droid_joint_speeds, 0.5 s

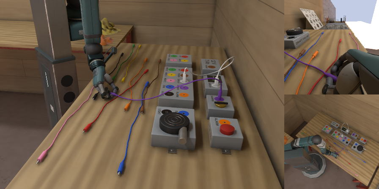R joints 106 51 130 -55 56, -44 -494 -2, 36 -57 -74, -84 -54 0, 7, tips 18 31 107, 18 62 108, 6 44 74. Torso joints 681. Base. Camera -498 -1288 481, 53 71 -46, 80 -60 0

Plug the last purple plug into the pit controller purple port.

[0.00, -0.01, 0.00, 0.01, -0.12, 1.00, 0.001, 0.008, -0.006, 0.000, -0.008, -0.007, 0.000, 0.000, -0.011, 0.000, 0.000, 0.000, 0.000]
